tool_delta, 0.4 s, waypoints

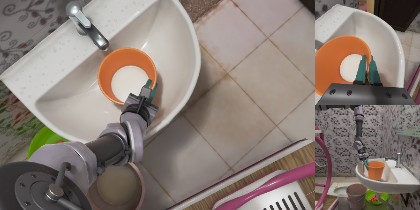R -14 848 178, 23 71 67, 89 13 -45, 7. Camera 1547, 0 99 14, 100 0 0

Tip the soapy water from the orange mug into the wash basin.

R507499500500501495493
